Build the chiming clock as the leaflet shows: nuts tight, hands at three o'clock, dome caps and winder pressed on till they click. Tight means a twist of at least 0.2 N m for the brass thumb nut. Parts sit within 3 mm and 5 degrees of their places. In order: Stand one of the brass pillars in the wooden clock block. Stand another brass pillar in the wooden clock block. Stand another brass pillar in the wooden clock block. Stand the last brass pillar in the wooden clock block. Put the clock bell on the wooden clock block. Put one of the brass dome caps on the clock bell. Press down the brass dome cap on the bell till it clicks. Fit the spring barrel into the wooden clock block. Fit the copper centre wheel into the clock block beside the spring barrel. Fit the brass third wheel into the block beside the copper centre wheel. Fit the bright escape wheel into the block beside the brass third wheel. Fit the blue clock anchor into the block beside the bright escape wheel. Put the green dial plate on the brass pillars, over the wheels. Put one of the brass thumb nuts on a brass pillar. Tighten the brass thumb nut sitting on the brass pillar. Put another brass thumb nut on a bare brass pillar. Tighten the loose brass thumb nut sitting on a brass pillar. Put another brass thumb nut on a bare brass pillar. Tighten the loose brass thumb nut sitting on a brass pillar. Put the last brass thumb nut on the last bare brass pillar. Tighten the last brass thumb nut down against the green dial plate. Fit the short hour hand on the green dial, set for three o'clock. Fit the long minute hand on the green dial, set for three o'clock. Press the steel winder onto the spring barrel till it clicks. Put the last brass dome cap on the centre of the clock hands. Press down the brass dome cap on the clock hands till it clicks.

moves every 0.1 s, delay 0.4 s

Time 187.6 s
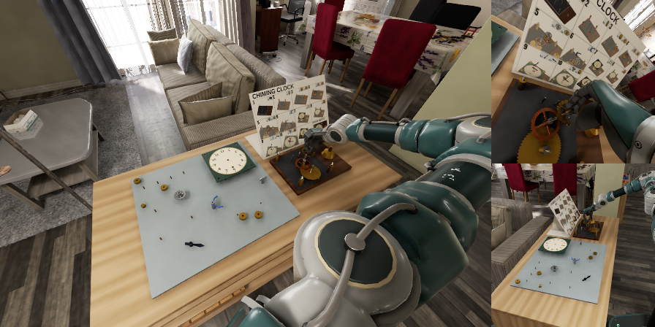C548 R569640396496600506486494599003t515537624i524556625m506555625r490542556l478541552e599553301 E451547

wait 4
R500500499
R500502500499500501500
R500505500
R499506499
R499504498
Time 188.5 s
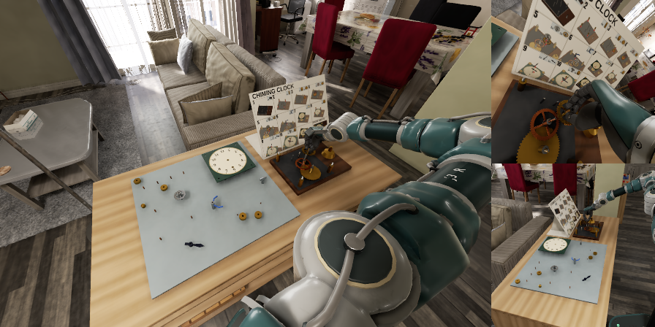C548 R569638395497600506486494599003t515537624i525556625m506555625r490542556l478541552e599553300 E451547

hold
hold
R499499499
R499500499
R499507499t502507498i498495498m500497499
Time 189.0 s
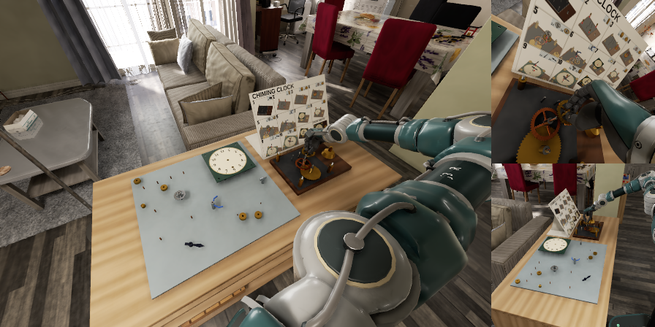C548 R569640396496600505486495599003t515537624i525556625m506555625r490542556l478541552e599553301 E451547

R499515499
R499519499
R499517499
R499510498
hold
hold
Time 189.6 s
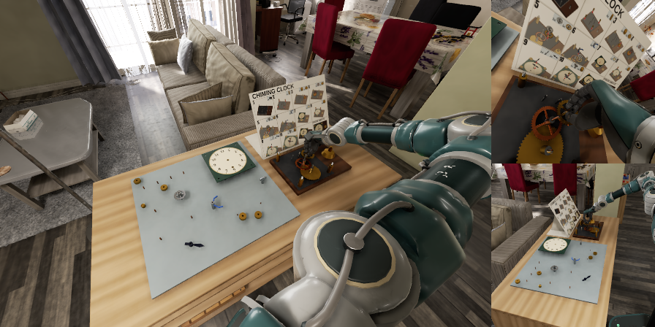C548 R569644396496600504486495599004t516537624i524556625m507555625r490542556l478541552e598553303 E451547

hold
hold
Rt500506499i499497499m500498499
Rt500502500i500499500m500499500
Rt500499500i500501500m500501500
Ri500501500m500501500
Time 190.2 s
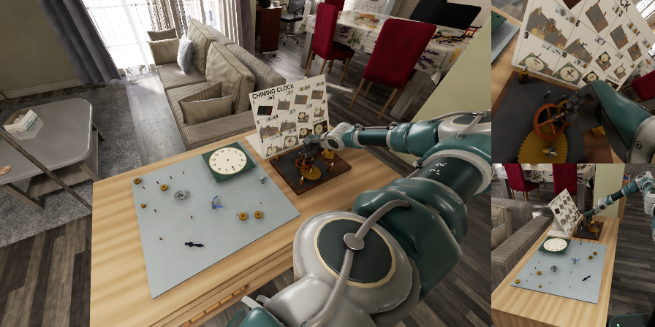C548 R569648396496600505486495599004t516537624i524556625m507555625r490542556l478541552e596554305 E451547

R498500498t500498500i500502500m500502500
Rt500498500i500502500m500503500
Rt500495500i500506500m500508500r500499501l500499501
Rt500495500i500506500r500499504l501498503
Rl501498503
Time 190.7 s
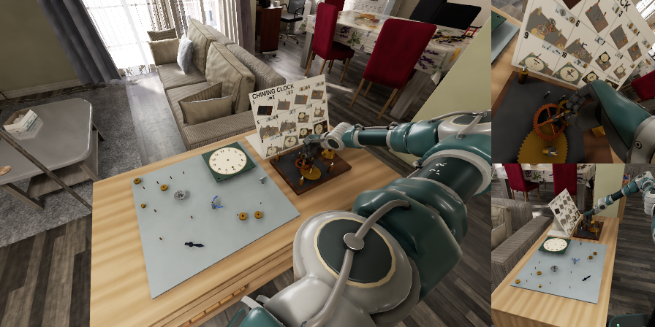C548 R569648396496600505486495599007t516535625i524558626m507556625r490542556l478541552e596554305 E451547

Rt499498500r500499507l501499505
hold
Rr500499504l500500503
Rr500500502l500500502
hold
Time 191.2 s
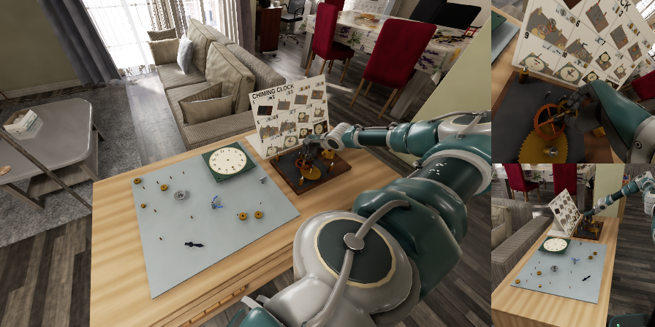C548 R569648396496600505486495599019t516530625i524564626m507564625r490541560l479540554e596554305 E451547

hold
R495489496t500495500i500504500m500505500
R489480492500498500500
R476480482500495499500e508499487
R464487473500493499500
R455491469500492500500
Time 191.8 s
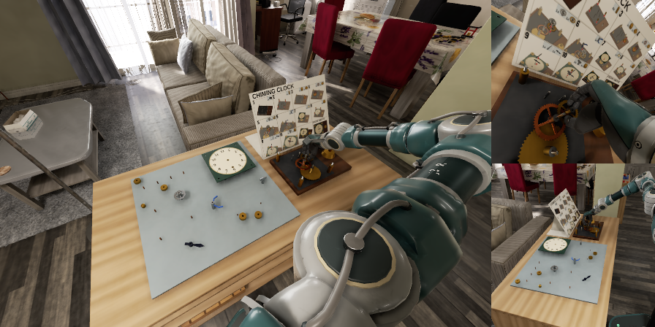C548 R569648396496600505486495599020t515529625i524565626m507564625r490540566l479539559e596554305 E451547

R452493468499491500500
R451494469499490499500
R451495470500490499500e500506501
R450496472500489499500e497508506
R450498474499488499500
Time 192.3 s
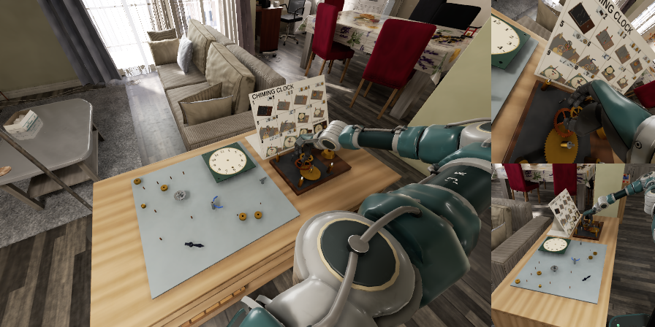C548 R556641387496600505478495597030t515524625i524569626m507569625r490540566l479539559e600554299 E451547

R449499475499488499500
R448500475499488500500
R448500476500488500500
R448500478500488499500
R447500479500488499500
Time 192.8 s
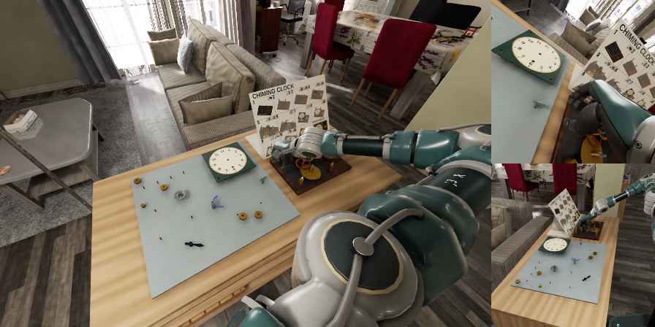C548 R531638372497600503460496592030t515524625i524569626m507569625r490540566l479539559e600556300 E451547

R446500480499488499500
R446500482499488500500
R446499483500488500500
R446499484500488500500
R446499485500488499500
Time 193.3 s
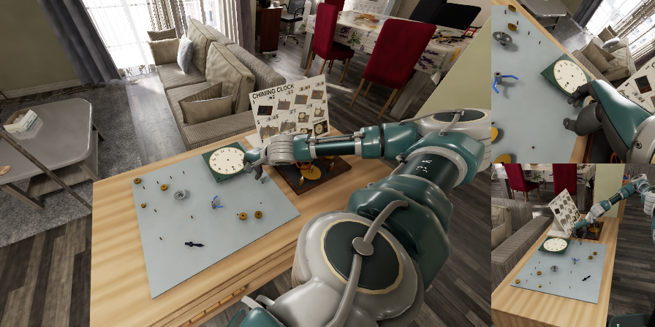C548 R505638361498600502442497581030t515524625i524569626m507569625r490540566l479539559e591558313 E451547

R445499487500488499500
R445498489500488500500e453499527
R445498492500489500500
R445497495500490500500
R446498496499490500500
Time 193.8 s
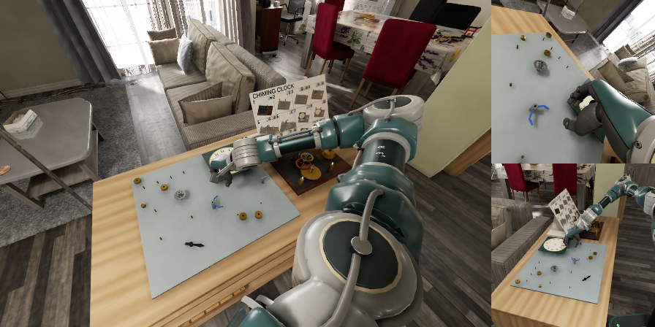C548 R477638353499600501426499567030t515524625i524569626m507569625r490540566l479539559e573561330 E451547

R449498497500491500500
R462505498500494500500
R478511498500496500500
R492510499
hold
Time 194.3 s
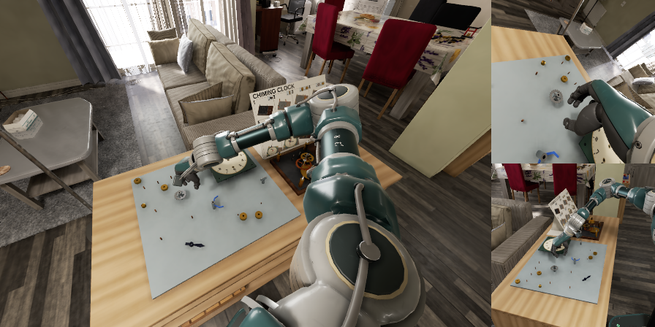C548 R449638350500600500414500551030t515524625i524569626m507569625r490540566l479539559e548561341 E451547

hold
hold
hold
hold
hold
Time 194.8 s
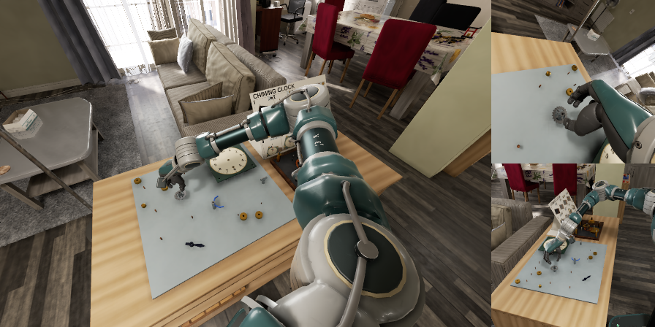C548 R438641349500600500411501545030t515524625i524569626m507569625r490540566l479539559e537563343 E451547

hold
hold
R501499499
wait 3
R500506499t500506500i500494500m500495500
R500514499
R500518498t500503500i500498500m500498500e495507500
R500517498t500506499i499497499m500498499r500500499e494507500
R500515498t500501500i500499500m500498500r500500501e495506500
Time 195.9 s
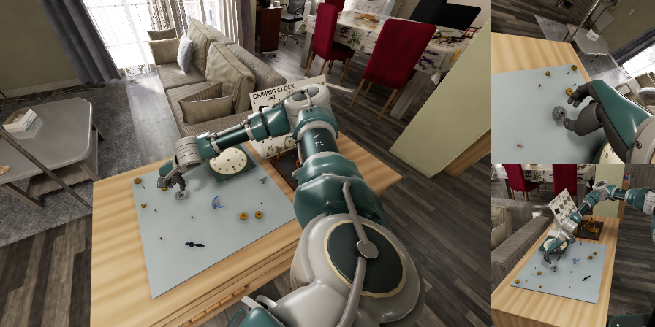C548 R438641349500600500411500545030t515524625i524569626m507569625r490540566l479539559e537563343 E451547

R500514498r500500501e496506500
R500508498t500499500
R500502499
hold
Rt500502500i500496500m500497500
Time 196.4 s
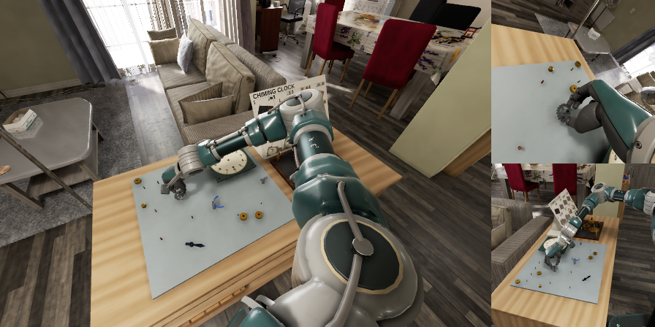C548 R438649349500600500411500546017t515531624i524563625m507564625r490540566l479539559e535566343 E451547

Rt500504500i500494500m500495500
Rt500504500i500493500m500495500
Rt500504500i500493499m500495500
Rt500504500i500493499m500495500
Rt500499500i499499500m500495500
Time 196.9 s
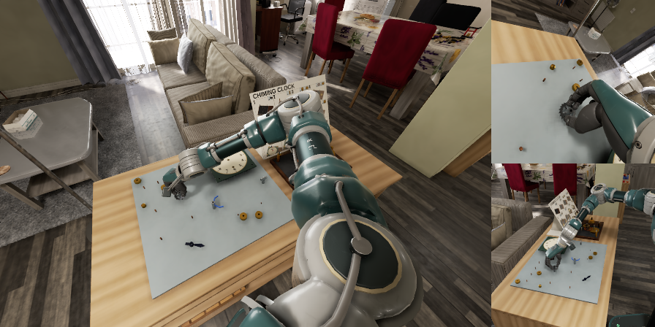C548 R438651349500600500411500545016t515531624i524562626m507562625r490540567l479539559e534567343 E451547

Rm500494500
Rt501506499i499497499m499499499r500500499
Rt501509498i499495499r500500497l500500498
Rt500509498
Ri499495498m500497499r500500497l501500497
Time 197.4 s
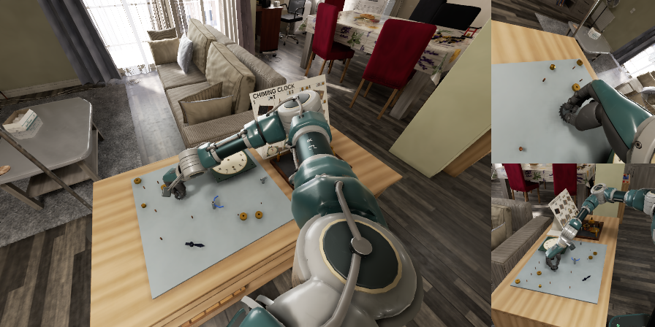C548 R438651349500600500411500545005t515534625i525554626m507555626r490540567l479539559e534567343 E451547

Ri499494498r500500497
Rr500500497l501501498
R500498499
R501487499
R504475501r500501498l500501498
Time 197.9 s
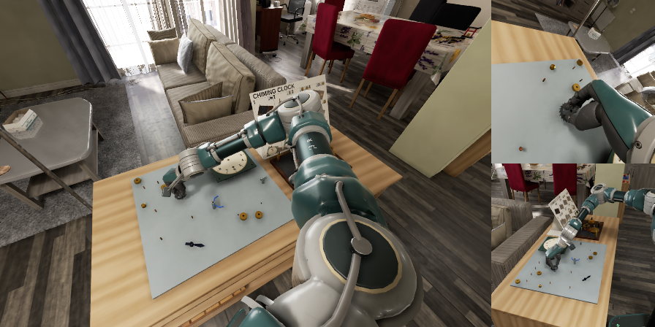C548 R438651349500600500411500545004t514536624i524554626m506555626r490540563l479539557e534567343 E451547

R515467505500504500500
R527466510500508500500
R537466513500511500500t501507498m500497498r500501499
R541468516500511500500t501508498
R545472518500512500500t502509498m500496498r500501499l500500499
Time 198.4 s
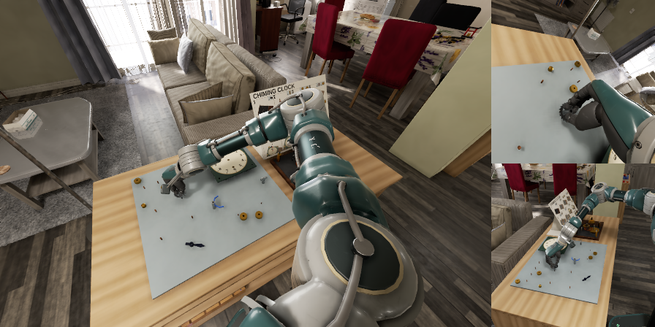C548 R439647350500600500411500545003t514535625i524554626m506554626r490541560l479540554e536564343 E451547

R547477519500513500500r500501498
R550484520500514499500t501506498m500498499
R551490520500514499500r499500500
R552495520500515499500l500500501
R552497521500515500500
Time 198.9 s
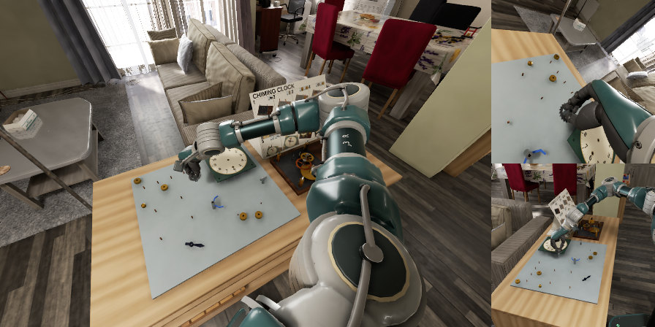C548 R457630357499600500420500560003t514536625i524554626m506554625r490542559l479541553e556559338 E451547

R553499521500514500500
R553500521500514500500
R553500521500515499500e526503476
R552499521501515499500
R552499520501514500500
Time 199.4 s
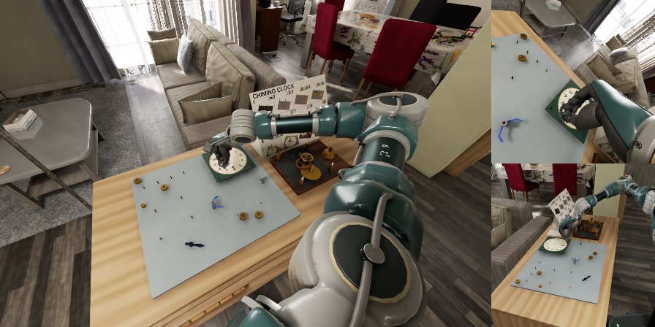C548 R483626368500600500438500579004t514535624i524553626m506555625r489542558l478541553e576559327 E451547

R552499520500514500500
R552499521500515499500
R552499521500515499500
R553501521500515500500
R553503521501514500500
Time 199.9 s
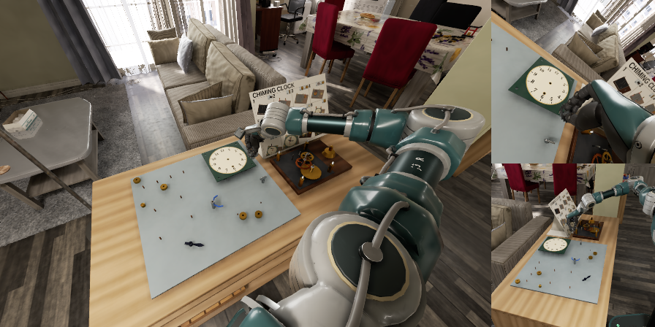C548 R510625379500600500460500592004t514535624i524553626m506555625r489542558l478541553e590559315 E451547

R552505521501514499500
R551507520500514499500
R548509520500514500500
R545511518501513500500
R531516512501509499500
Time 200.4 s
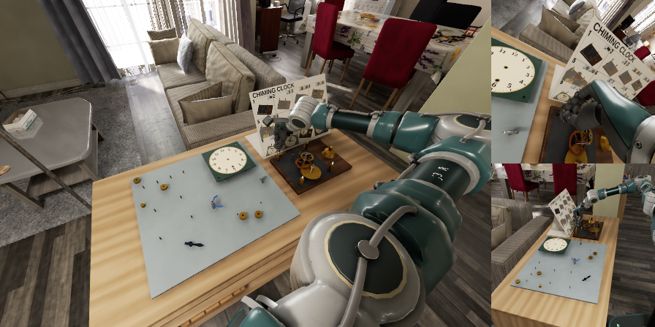C548 R537626391500600500485500599004t514535624i524553626m506555625r489542558l478541553e596557307 E451547

R516518505
R504513501500501500500t502508498m500497499
Rt502506498r500500501
hold
R499499498
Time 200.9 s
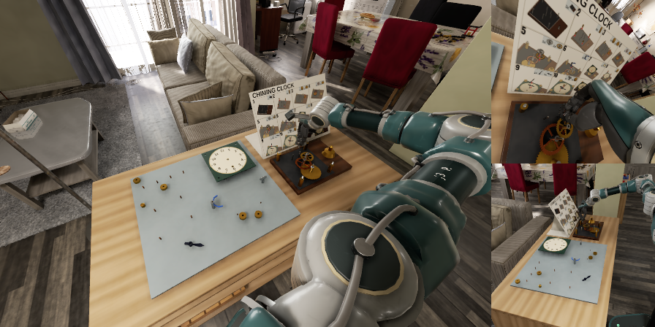C548 R560631400500600500507500600004t514535624i524553626m506555625r489542558l478541553e596556306 E451547

Rm499498499
hold
hold
hold
hold
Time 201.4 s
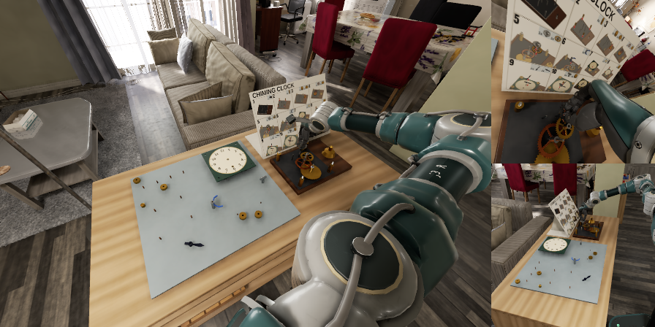C548 R561635401500600500508500600004t515535624i524553626m507554626r489542559l478541553e595557307 E451547

R499500499
hold
Rt501507499i498494498
Rr500500499
hold
Rt501508498
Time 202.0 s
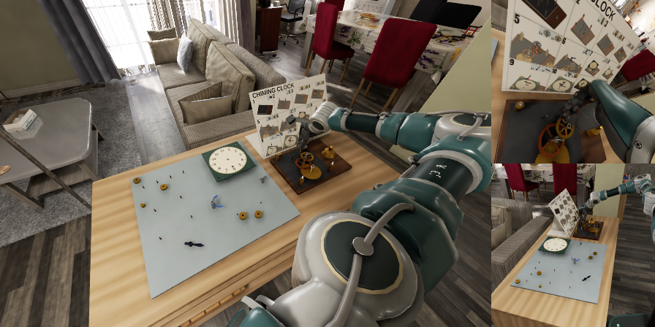C548 R561635401500600500508500600003t515535624i524553626m506554625r489542559l478541553e595557307 E451547

R499500498502500500500l501500499
R499501498504500500500
R499502497505500501500
R499502497504500501500r500500499
R500501498502500501500
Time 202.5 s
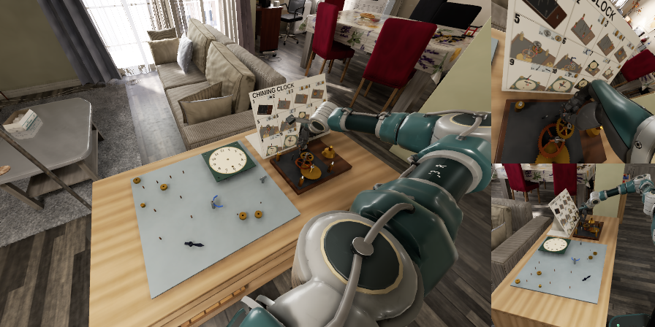C548 R561635401500600500508500600003t514535625i524553626m506554625r490542558l478541553e595556307 E451547

R500500499
R500502499
R499505499
R499504499
R500502499
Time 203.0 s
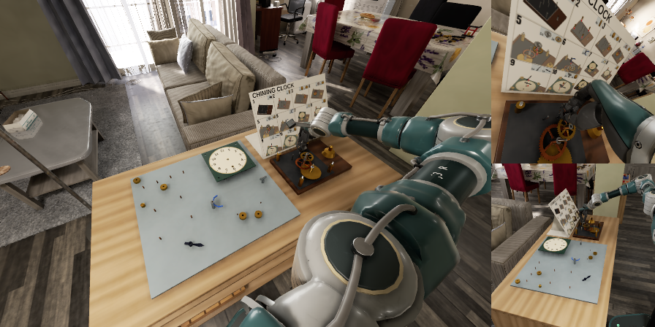C548 R561636401499600506508494599003t514535625i524553626m506554626r490542558l479541552e596557306 E451547

hold
hold
R499507499
R499515499
R499519499
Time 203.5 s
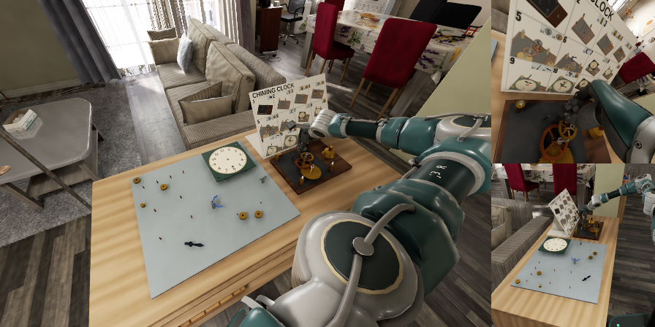C548 R561638401499600506508494599003t514535625i524553626m506554626r490542557l479541552e596557306 E451547

R500517499
R500510498
hold
hold
hold
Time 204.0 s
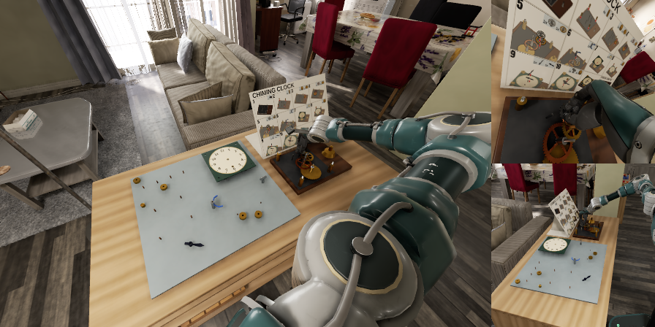C548 R561643401499600506508494600003t514535625i524553626m506554626r490542557l479541552e594557308 E451547

hold
hold
Rt502508497i498494497
Rr500501499
hold
Ri499493498l500501499
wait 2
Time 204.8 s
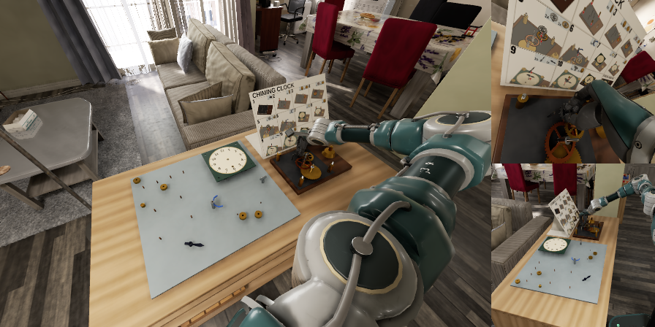C548 R561646400499600506508494599003t514535625i524553626m506555626r490542557l479541552e594557309 E451547

Rt501504499i499497498m500499499
Rt500501500i499501500m500499500
Rt500499500i499502500m500501500l500499501
Rt500498500i500502500m500502500
Rt500498500i500502500m500503500
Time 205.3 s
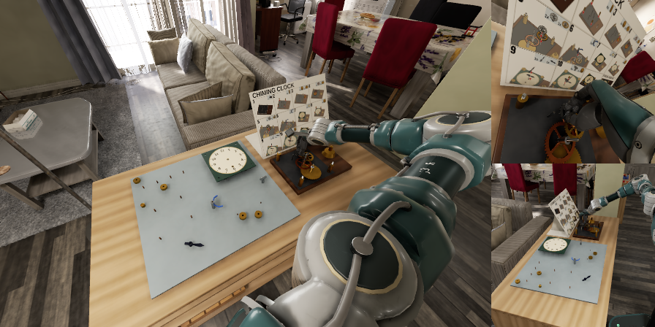C548 R561646400499600506508494599003t514536624i524553626m506555626r490543557l478542551e594557309 E451547

Rt500497500i500502500m500503500
Rt501494500i500510500m500508500r500499502l501499502
Rt501496500i500508500r500497504l501498503
Rr500498506l501499506
hold
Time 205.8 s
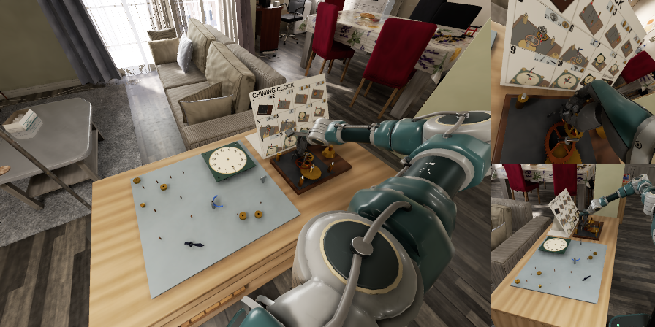C548 R561646400499600506508494599008t514533624i524556626m506557626r490543557l478541552e594557309 E451547

Rr500500502
Ri500500499r500500502l500500502
Rr500500502
Rr500500502
hold
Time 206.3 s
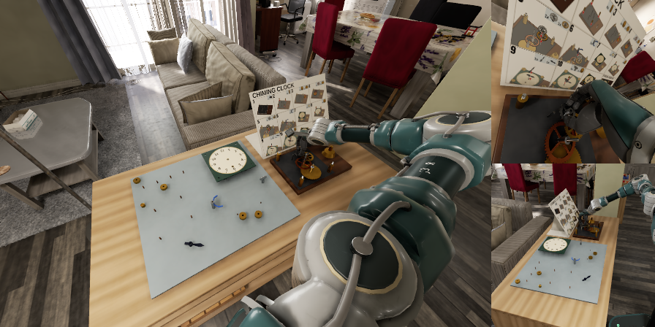C548 R561646400499600506508494599021t515529624i524565626m506565626r490540562l479539557e594557309 E451547

Rr500500501
hold
R498493498t500496500i500505500m501505500
R496483497
R487476491500497500500
R474476482500493499500
R464479474500490499500e506500491
R459480471499489499500e504501493
R457483471499488500500e503500495
